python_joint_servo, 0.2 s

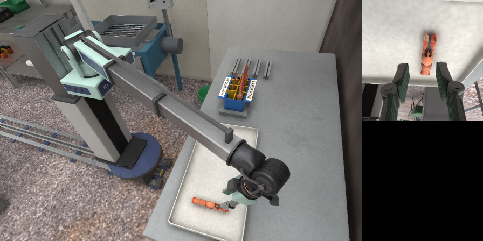R joints 24 87 272 274 -13 -112 -34, 859 -418 78, -47 -2 -88, 13 -99 -4, 36. Torso joints 700. Base. Camera 929 -712 799, -35 59 -73, 92 37 -15
arm.servo_j([0.424, 1.520, 0.272, 0.274, -0.233, -1.953, -0.601])
arm.gripper.move(0.036)
torso.move(0.700)
base.move(0.000, 0.000, 0.000)

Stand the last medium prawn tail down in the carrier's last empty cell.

arm.servo_j([0.427, 1.496, 0.280, 0.283, -0.262, -1.974, -0.526])
